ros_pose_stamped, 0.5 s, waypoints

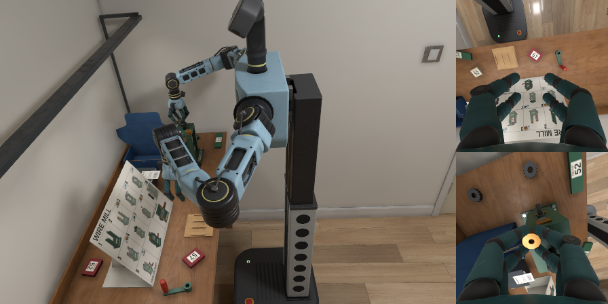R 449 -449 1008, 0 0 -100, -95 31 0, 5, tips 18 -10 131, 19 11 131, -19 12 131, -19 -13 131. L 330 236 1141, -1 0 -100, 16 99 0, 37, tips 19 27 131, 19 -26 131, -19 -26 131, -19 26 131. Base. Camera 83 1052 1897, 7 -80 -59, -100 -3 -8
right_pose: {position: {x: 0.4490, y: -0.4489, z: 1.0078}, orientation: {x: 0.589, y: -0.808, z: -0.002, w: 0.002}}
right_gripper: {position: 0.0048}
right_thumb: {thumb_x: 0.0184, thumb_y: -0.0104, thumb_z: 0.1313}
right_index: {index_x: 0.0186, index_y: 0.0106, index_z: 0.1309}
right_middle: {middle_x: -0.0186, middle_y: 0.0118, middle_z: 0.1310}
right_ring: {ring_x: -0.0186, ring_y: -0.0128, ring_z: 0.1315}
left_pose: {position: {x: 0.3299, y: 0.2359, z: 1.1409}, orientation: {x: -0.081, y: -0.997, z: -0.002, w: 0.003}}
left_gripper: {position: 0.0370}
left_thumb: {thumb_x: 0.0186, thumb_y: 0.0267, thumb_z: 0.1313}
left_index: {index_x: 0.0186, index_y: -0.0265, index_z: 0.1311}
left_middle: {middle_x: -0.0186, middle_y: -0.0263, middle_z: 0.1314}
left_ring: {ring_x: -0.0186, ring_y: 0.0264, ring_z: 0.1309}
base: {forward: 0.0000, left: 0.0000, turn_left: 0.000}

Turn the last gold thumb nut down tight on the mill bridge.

right_pose: {position: {x: 0.4484, y: -0.4492, z: 1.0064}, orientation: {x: 0.071, y: -0.998, z: -0.003, w: 0.001}}
right_gripper: {position: 0.0000}
right_thumb: {thumb_x: 0.0186, thumb_y: 0.0041, thumb_z: 0.1222}
right_index: {index_x: 0.0186, index_y: -0.0118, index_z: 0.1176}
right_middle: {middle_x: -0.0186, middle_y: -0.0121, middle_z: 0.1174}
right_ring: {ring_x: -0.0186, ring_y: 0.0129, ring_z: 0.1167}
left_pose: {position: {x: 0.3296, y: 0.2355, z: 1.1410}, orientation: {x: -0.081, y: -0.997, z: -0.001, w: 0.003}}
left_gripper: {position: 0.0373}
left_index: {index_x: 0.0186, index_y: -0.0261, index_z: 0.1308}
left_middle: {middle_x: -0.0186, middle_y: -0.0266, middle_z: 0.1315}
left_ring: {ring_x: -0.0186, ring_y: 0.0256, ring_z: 0.1314}
base: {forward: -0.0001, left: 0.0000, turn_left: 0.000}
